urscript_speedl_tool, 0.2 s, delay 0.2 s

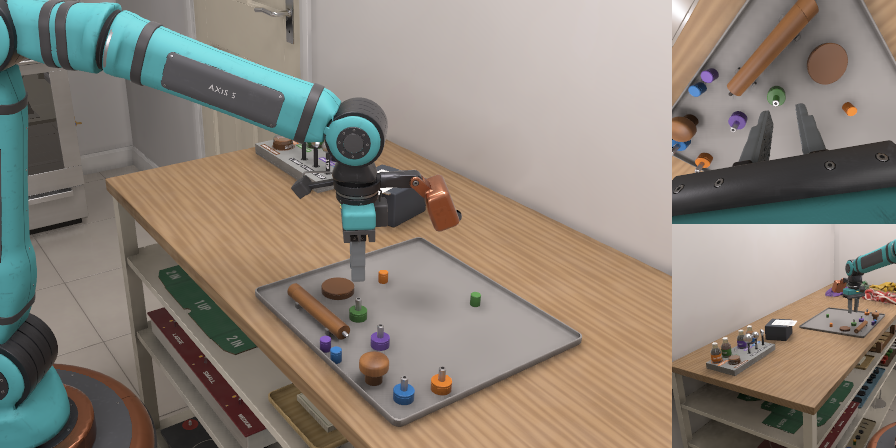R 35 590 1052, 2 100 1, -3 -1 100, 28. Base. Camera 680, 0 44 90, 100 0 0

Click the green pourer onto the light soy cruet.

speedl(in_tool([0.000, 0.000, 0.000, 0.00, 0.00, 0.00]), a=5)
rq_move(190)
set_base([0.000, 0.000, 0.00])
